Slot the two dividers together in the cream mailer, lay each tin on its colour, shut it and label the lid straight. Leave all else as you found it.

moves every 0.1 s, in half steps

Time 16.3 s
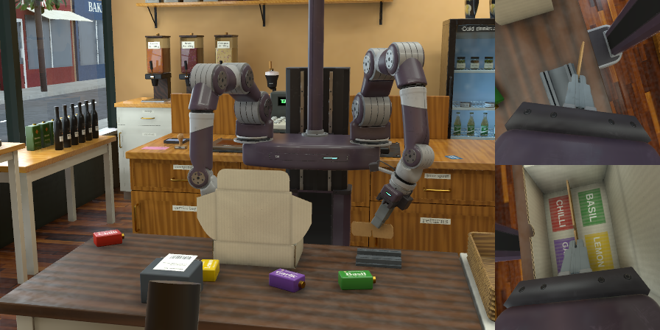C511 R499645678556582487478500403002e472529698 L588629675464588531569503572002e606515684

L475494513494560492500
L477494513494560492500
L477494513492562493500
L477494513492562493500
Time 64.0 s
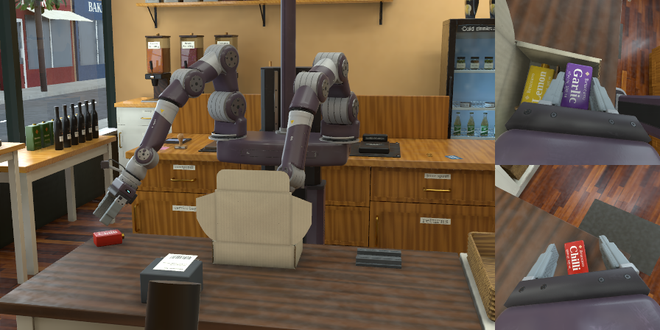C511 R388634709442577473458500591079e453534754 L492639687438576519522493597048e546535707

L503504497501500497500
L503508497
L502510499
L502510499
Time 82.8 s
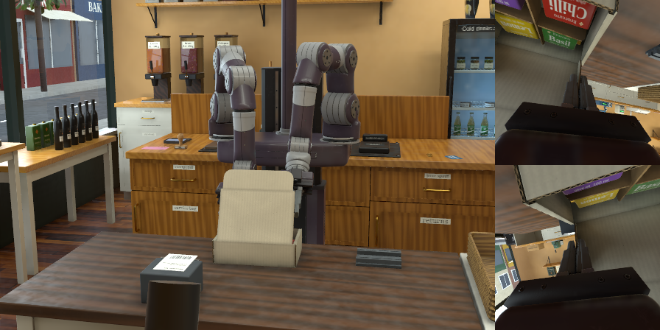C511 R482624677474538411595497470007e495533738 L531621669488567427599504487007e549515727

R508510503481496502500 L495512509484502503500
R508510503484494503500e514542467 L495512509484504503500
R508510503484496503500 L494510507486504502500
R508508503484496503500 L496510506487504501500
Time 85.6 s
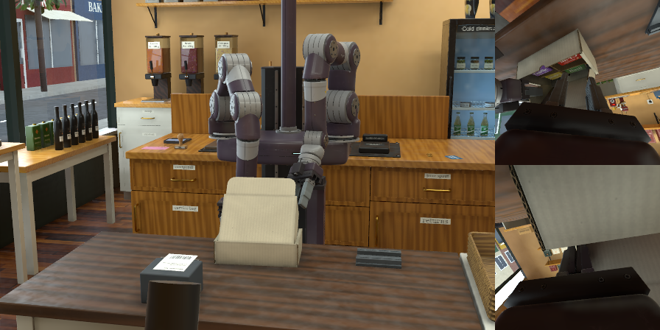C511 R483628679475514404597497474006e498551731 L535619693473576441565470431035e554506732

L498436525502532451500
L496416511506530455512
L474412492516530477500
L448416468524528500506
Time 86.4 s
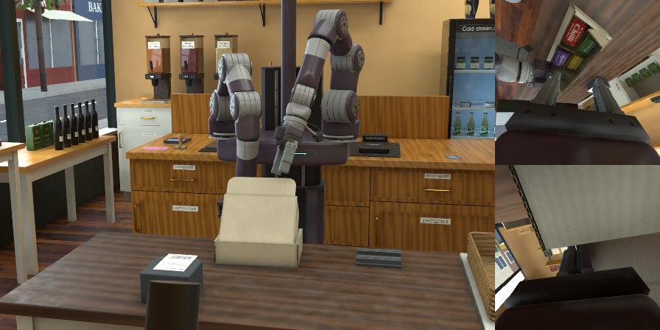C511 R483628679475514404597497475006e498551731 L521595689468589468522474406062e564491745

L433482482511530515500e484512465
L417482476505540515500e472514453
L419484477494540507500
L434488480481536493500
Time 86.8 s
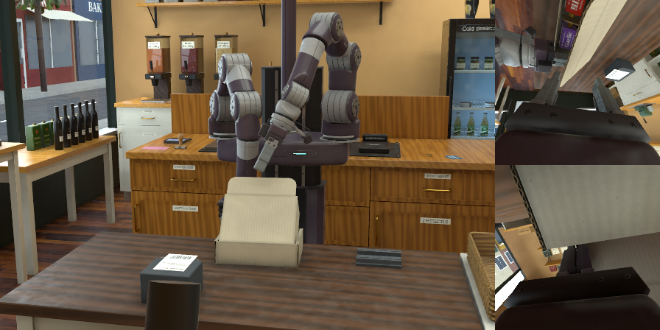C511 R483628679475514404597497475006e499551731 L505592685455588482498479402062e559493737

L449490488476526487500
L462490493480518489500
L476492495487512495500
L490496498493504499500
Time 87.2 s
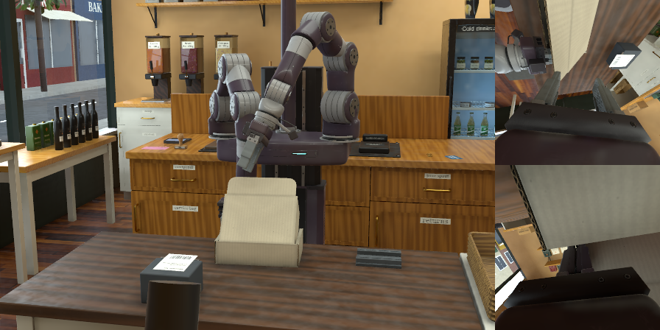C511 R483628679476514404597497475006e499551731 L497591682459588477480467408062e553492735

hold
hold
hold
L504514500500498500500
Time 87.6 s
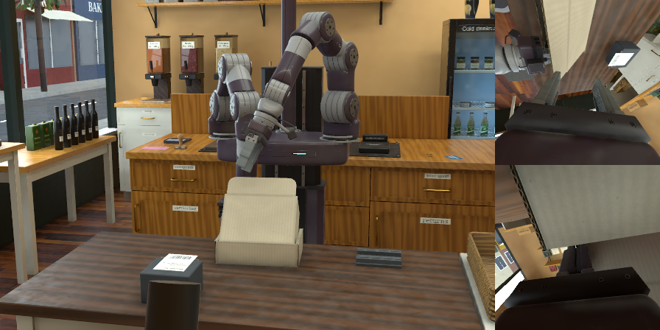C511 R483628679476514404597497475006e499551731 L497591682459588476480466408062e553492735

L507528497500494500500
L507528497500494500500
L507524501500496500500
L505522511
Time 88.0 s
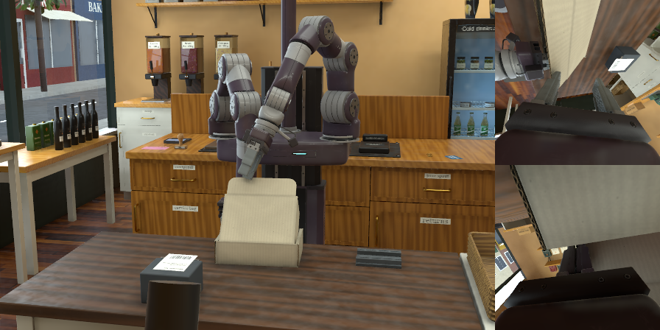C511 R483628679476514404597497475006e499551731 L498597681460588474483466408062e552496733

L505524520
L505532522
L504540518
L503542507
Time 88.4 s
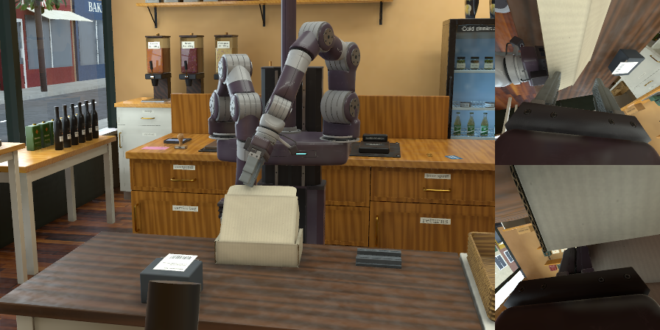C511 R483628679476513404597497475006e499552731 L499603685460588474484465408062e552500735

L501540497
L500536489
L498532481
L496526477
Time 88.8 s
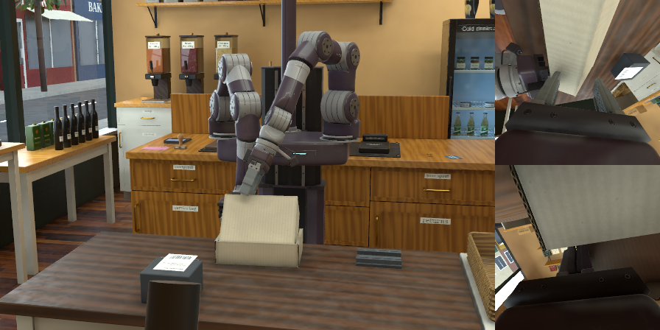C511 R483628679476514404597497475006e499551731 L498611683460588475484466407063e550507732

L496520477
L497512479
L497506484
L500504489
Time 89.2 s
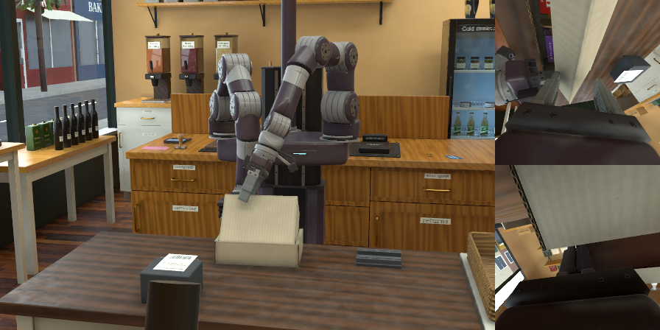C511 R483628679476514404597497475006e498551731 L498614679461589476483467407063e549510729

L499502494498500501500
L500500504506500499500
L502496514514500498500
L503490521521500497500
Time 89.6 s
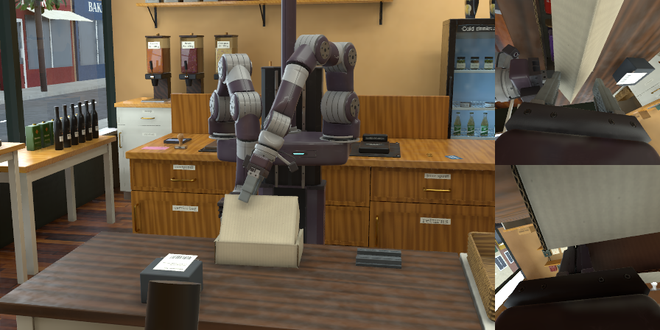C511 R483628679475514404597497475006e499551731 L498614680461590480483472406062e548508727

L502488523524500496488
L504490523531500495500
L504492518531500495500
L503496512518500496500
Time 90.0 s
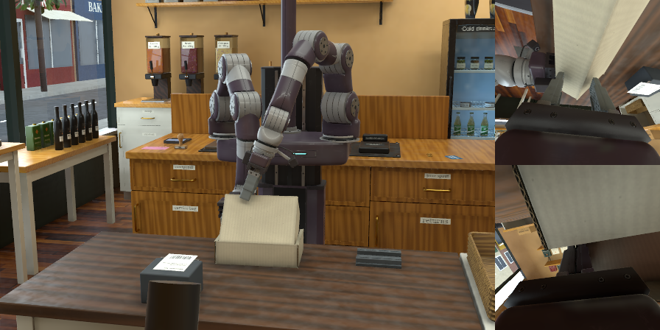C511 R483628679476514404597497475006e499551731 L499612685465594502483495402050e546506722

hold
Le494494487
hold
hold
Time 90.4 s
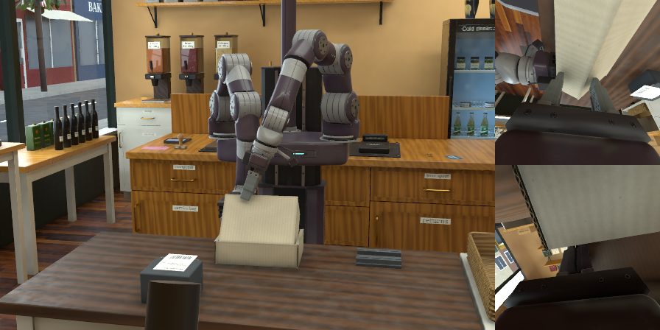C511 R483628679476514404597497475006e499551731 L499612685466594504483498402050e546505721

hold
R501498502500500500516 L504502498500502500500
R502498505500498500500 L505506498500504500500
R506498519500486500500
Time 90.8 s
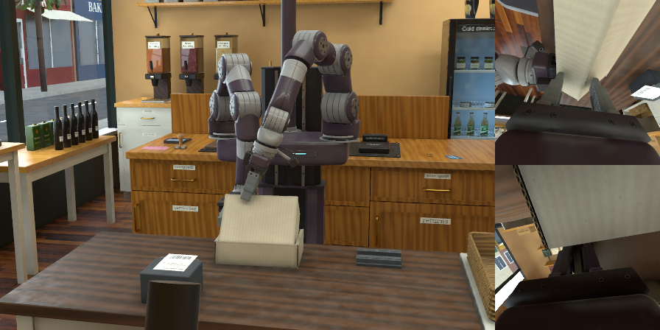C511 R483628679476514404597497476023e498551731 L499612685466594505481498402051e546506720

R507498534501470502500e455504492 Le500502500
R503498545505456502500e409498484 Le500504500
R494496545509448500497
R479490540512446503500
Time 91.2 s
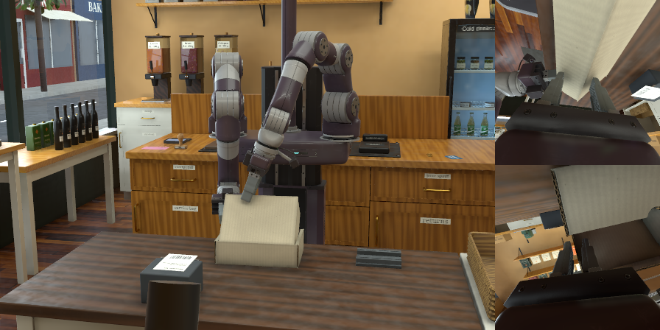C511 R484628687505518402600498504019e480550730 L499612685466594505481498402051e546507720

R464486532512444508495
R454482501512442512500
R444478468515444518494
R447482441517444523500
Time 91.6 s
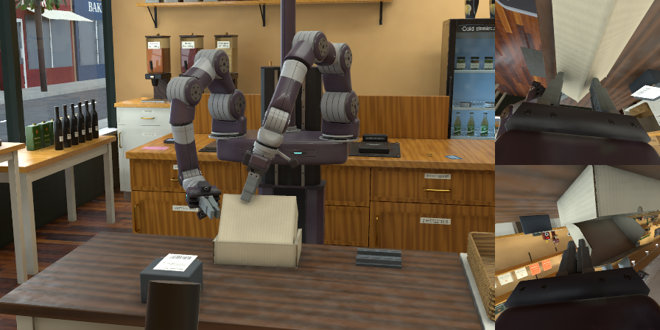C511 R474624687542530414589503545008e450538737 L499612685466594504481498402051e546506720

R458488427517444523500e480470494 Le495496494
R465492422517446523500
R470496419518446525492
R488514420518446525500
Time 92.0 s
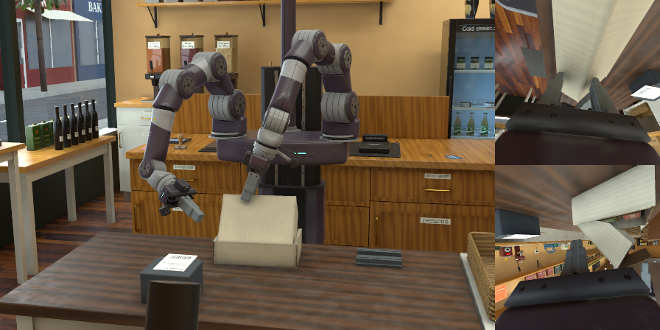C511 R466623670566549443562508578000e446534731 L499612685466594504481498402051e545506720

R508532426517448523500e505548419 Le500502500
R532548439516448521500
R548558456516450521500
R555554471513458518500
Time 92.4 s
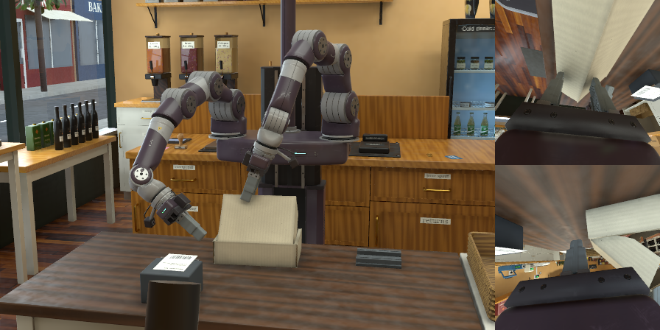C511 R471634656573566480524503597000e450549715 L499612685466594505481498402051e546506720

R555544482508468514500
R560530492503484507500
R566518501501494502500
R560510506
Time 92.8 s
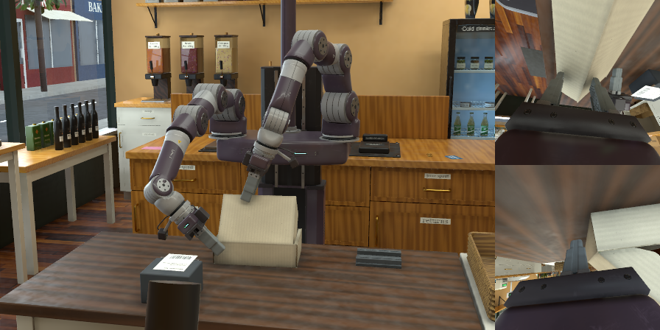C511 R483641653570571494508500600000e459559709 L499612685466594505481498402051e546506720

R546506510
R536502512
R527502516 L503502501
R517500512 L501512502488500503500
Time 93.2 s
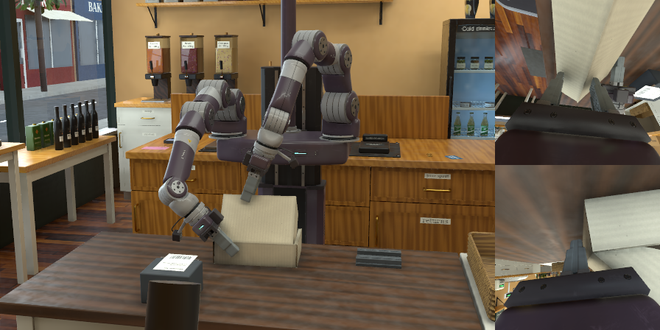C511 R492643655570571494508500600000e463556709 L499612685466594505481498402051e546506720

L499526503476500504500
L499534503469500505500
L500540500468500506500
L501544497470498507500
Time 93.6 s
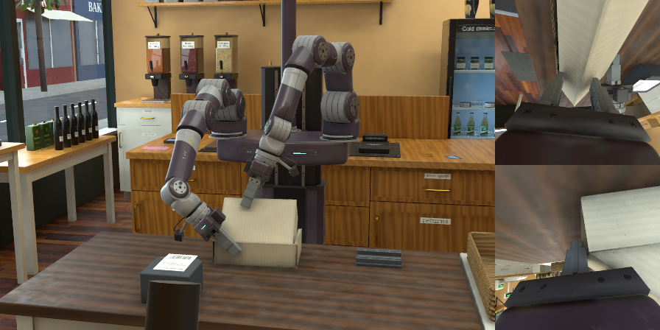C511 R492643655570571494508500600000e464555709 L499620685462591486481477405051e547511726

L501544497476498504500
L503536501486500502500
L502526505
L502520505
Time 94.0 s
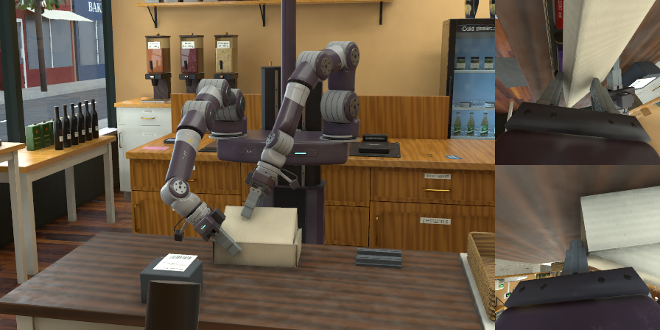C511 R492643655570571494508500600000e464555709 L499628685460588475482466408052e550522732

L503516507
L503514507
L501512508502500499508
L501508508506500499500
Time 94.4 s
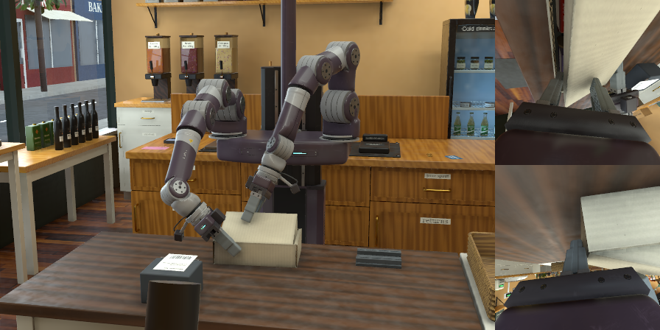C511 R492643655570571494508500600000e464555709 L500631686460588475482465408056e550524733

L503504512513500499517
L504500514516500497500
L502498514516500497513
L504500518516500497500
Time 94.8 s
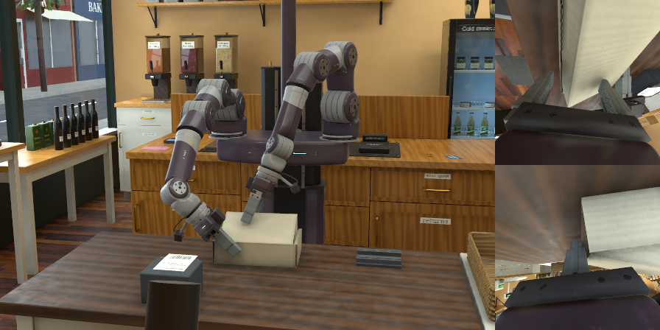C511 R492643655570571494508500600000e464555709 L500631689461591484482475405087e548521729

L504498518516500497500
L505510520514500496500
L504522518510500498500
L503526512506500499500
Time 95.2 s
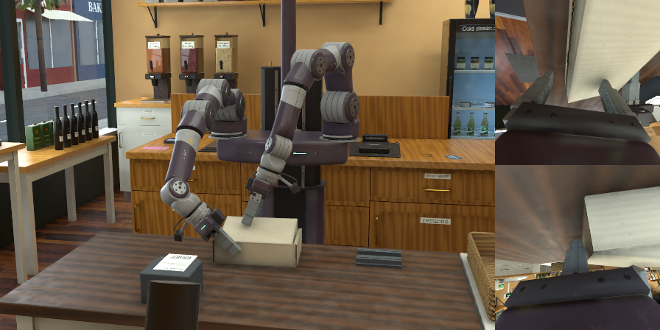C511 R492643655570571494508500600000e464555709 L501633692463593492481484403087e545520725

L501524508
L501524508
L502522505
L502512505
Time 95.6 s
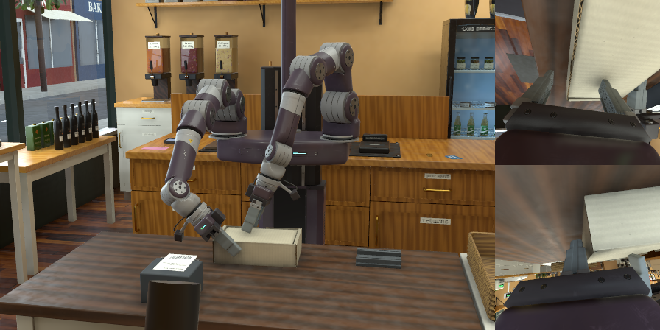C511 R492643655570571494508500600000e464555709 L501638692463593492481485403087e545524725

L502510505
hold
hold
R483486492 L507486506
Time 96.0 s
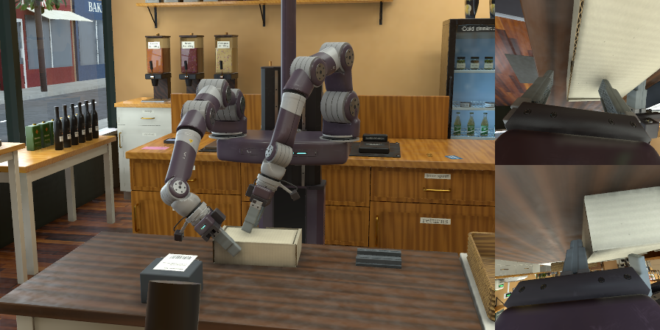C511 R492643655570571494508500600000e464555709 L501638692463593491481484403087e545525725

R467472484500502500500 L510462507506500499496
R456454489498502501500 L511442504
R451446494491504504510 L513432505502500499485
R454462486473508514509 L521424504
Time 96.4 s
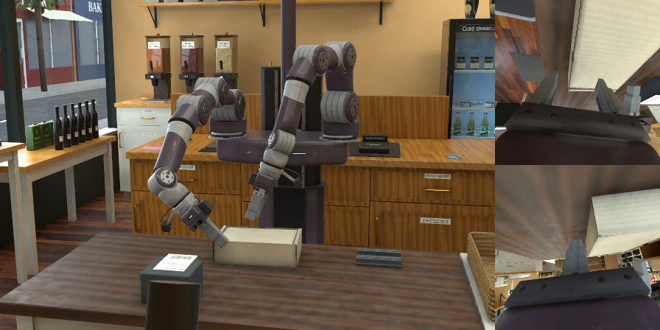C511 R483634652569571490510503599002e459550710 L503627693463593493481486403070e548515727

R455484474458514523514 L534418502500496500500
R456494470451518527500 L560426497500486500500
R455496468447520528515 L583438493502480499500
R452494467448520530500 L584450493502478499500
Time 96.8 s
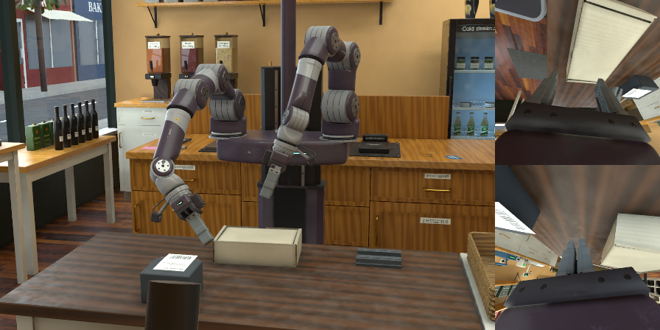C511 R472632646552573456518541590008e458539717 L515611692464593490490486401070e558501733

R451494469448520530518 L572460494500482500500
R451494469447520528500 L555470495499486498500
R451492469447520528500 L538478496501490497500
R457490473452520526500 L519488498
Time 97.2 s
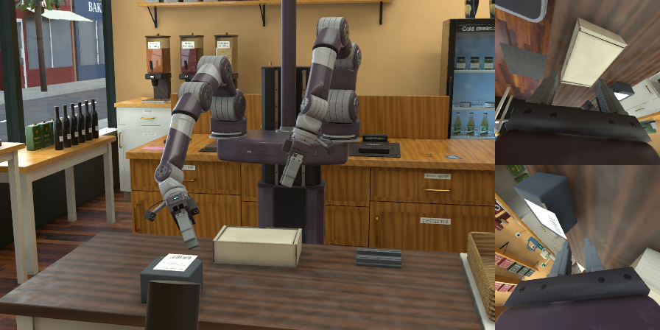C511 R462631639529558424516575564026e461544725 L527604691465593487501486401070e565496738

R464490479460516523500 L506494499499498498500
R471492485468512517500
R480494489477510513500
R491494495485506507500e510530517
